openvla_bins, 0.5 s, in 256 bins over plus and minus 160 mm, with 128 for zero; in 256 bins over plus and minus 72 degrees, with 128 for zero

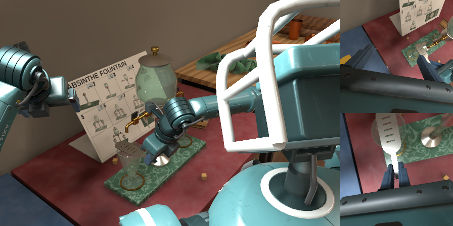R -54 128 876, -36 62 70, 61 -41 68, 11. L -269 -8 711, -9 32 94, 99 -11 13, 102. Base. Camera 709, -1 -86 -51

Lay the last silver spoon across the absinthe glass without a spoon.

128 128 128 128 128 128 74 128 128 128 128 128 128 235 128 128 128
